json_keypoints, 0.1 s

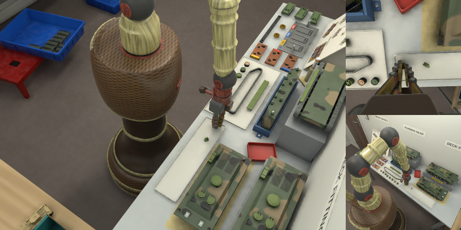R 411 -136 35, 0 0 -100, -23 -97 0, 6. Base. Camera 485 -887 1089, -20 56 -80, 94 33 0
{"arm": {"points": [410.8, -136.6, 155.2, 413.9, -123.8, 35.2, 408.0, -148.8, 35.1]}, "base": [0.0, 0.0, 0.000]}

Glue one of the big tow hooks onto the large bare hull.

{"arm": {"points": [409.0, -149.1, 177.7, 412.3, -136.7, 57.7, 406.6, -162.8, 57.8]}, "base": [0.1, 0.2, 0.000]}
